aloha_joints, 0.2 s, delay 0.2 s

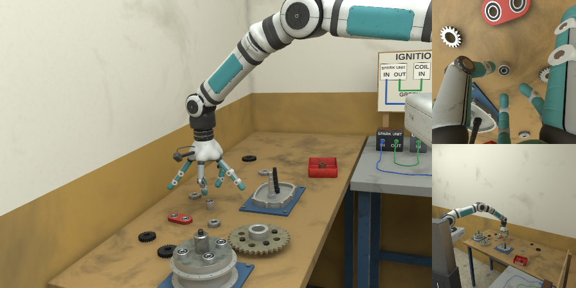R joints 32 72 56 0 51 67, 650 -363 74, 0 0 -100, -15 -99 0, 54, tips 0 -35 147, 109 -35 133, 21 28 146, -21 28 147, -113 -36 129. Torso joints 860. Camera 449 840 540, 13 -95 -27, -99 -12 -8
[0.552, 1.259, 0.981, 0.001, 0.899, 1.165, 0.34, 0.000, -0.035, 0.147, 0.109, -0.035, 0.133, 0.021, 0.028, 0.146, -0.021, 0.028, 0.147, -0.113, -0.036, 0.129, 0.860]

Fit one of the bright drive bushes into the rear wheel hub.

[0.552, 1.283, 0.958, 0.001, 0.898, 1.163, 0.33, 0.000, -0.033, 0.147, 0.112, -0.036, 0.129, 0.020, 0.027, 0.146, -0.020, 0.026, 0.147, -0.113, -0.036, 0.129, 0.859]
